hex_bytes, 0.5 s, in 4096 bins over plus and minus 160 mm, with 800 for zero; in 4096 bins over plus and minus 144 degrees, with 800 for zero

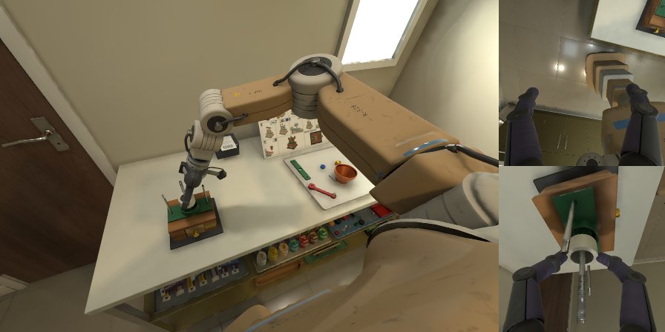R -196 446 353, -40 91 -4, 9 0 -100, 41, tips 0 -29 146, 0 29 146. L -416 156 -17, 0 100 0, 81 0 58, 126, tips 0 75 146, 0 -74 147. Base. Head -36 42. Camera 593, 0 67 74, 100 0 0

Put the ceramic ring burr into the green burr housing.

86C8088DC8007FA800CA7800800800800800800800800800800800800000800800800800800800800800800800800
